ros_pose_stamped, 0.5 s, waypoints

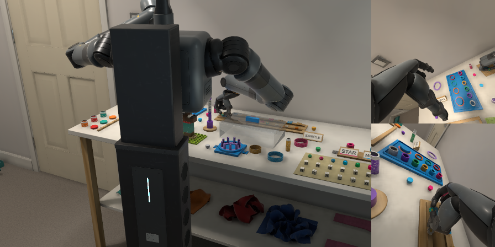R 604 -75 25, 0 0 -100, 62 79 0, 2, tips 17 32 107, 25 57 109, 6 44 72, -13 40 64. L 518 180 360, 0 0 -100, -100 0 0, 71, tips 17 13 122, 29 -105 124, 6 -44 75, -13 -40 67. Base. Camera -1179 -463 725, 88 29 -38, 30 -95 -3
right_pose: {position: {x: 0.6037, y: -0.0746, z: 0.0255}, orientation: {x: 0.328, y: 0.945, z: 0.001, w: 0.001}}
right_gripper: {position: 0.0019}
right_thumb: {thumb_x: 0.0175, thumb_y: 0.0320, thumb_z: 0.1073}
right_index: {index_x: 0.0248, index_y: 0.0568, index_z: 0.1089}
right_middle: {middle_x: 0.0056, middle_y: 0.0439, middle_z: 0.0722}
right_ring: {ring_x: -0.0132, ring_y: 0.0404, ring_z: 0.0643}
left_pose: {position: {x: 0.5184, y: 0.1802, z: 0.3604}, orientation: {x: 0.707, y: -0.707, z: 0.000, w: 0.000}}
left_gripper: {position: 0.0709}
left_thumb: {thumb_x: 0.0169, thumb_y: 0.0130, thumb_z: 0.1219}
left_index: {index_x: 0.0290, index_y: -0.1050, index_z: 0.1235}
left_middle: {middle_x: 0.0056, middle_y: -0.0439, middle_z: 0.0751}
left_ring: {ring_x: -0.0131, ring_y: -0.0403, ring_z: 0.0668}
base: {forward: 0.0000, left: 0.0000, turn_left: 0.000}

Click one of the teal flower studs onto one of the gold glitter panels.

right_pose: {position: {x: 0.6332, y: -0.1523, z: 0.0442}, orientation: {x: 0.323, y: 0.946, z: 0.005, w: 0.000}}
right_gripper: {position: 0.0000}
right_thumb: {thumb_x: 0.0185, thumb_y: 0.0389, thumb_z: 0.1055}
right_index: {index_x: 0.0243, index_y: 0.0503, index_z: 0.1058}
right_middle: {middle_x: 0.0056, middle_y: 0.0440, middle_z: 0.0673}
right_ring: {ring_x: -0.0132, ring_y: 0.0404, ring_z: 0.0594}
left_pose: {position: {x: 0.5183, y: 0.1802, z: 0.3605}, orientation: {x: 0.707, y: -0.707, z: 0.000, w: 0.000}}
left_gripper: {position: 0.0707}
left_thumb: {thumb_x: 0.0170, thumb_y: 0.0127, thumb_z: 0.1219}
left_index: {index_x: 0.0291, index_y: -0.1050, index_z: 0.1235}
left_middle: {middle_x: 0.0056, middle_y: -0.0437, middle_z: 0.0756}
left_ring: {ring_x: -0.0130, ring_y: -0.0403, ring_z: 0.0667}
